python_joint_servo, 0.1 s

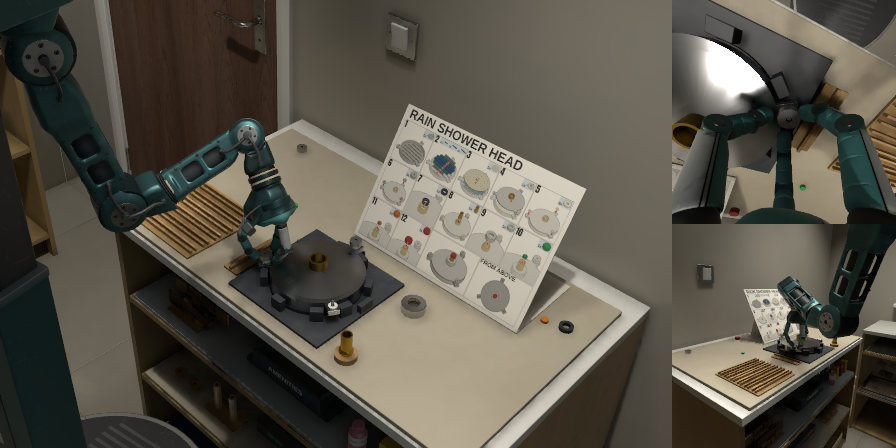R joints 30 9 106 -40 -102 -116, 351 -239 70, 0 0 -100, 30 95 0, 30, tips 0 -23 152, 24 14 154, -17 10 151. Torso joints 719. Base. Camera -701 -1067 1171, 67 43 -61, 56 -83 3
arm.servo_j([0.529, 0.161, 1.846, -0.694, -1.772, -2.024])
arm.gripper.move(0.030)
arm.move_thumb(0.000, -0.023, 0.152)
arm.move_index(0.024, 0.014, 0.154)
arm.move_middle(-0.017, 0.010, 0.151)
torso.move(0.719)
base.move(0.000, 0.000, 0.000)

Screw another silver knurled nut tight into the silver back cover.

arm.servo_j([0.494, 0.139, 1.879, -0.702, -1.799, -1.996])
arm.gripper.move(0.022)
arm.move_thumb(0.000, -0.022, 0.152)
arm.move_index(0.012, 0.007, 0.149)
arm.move_middle(-0.017, 0.010, 0.152)
base.move(0.000, 0.000, 0.001)
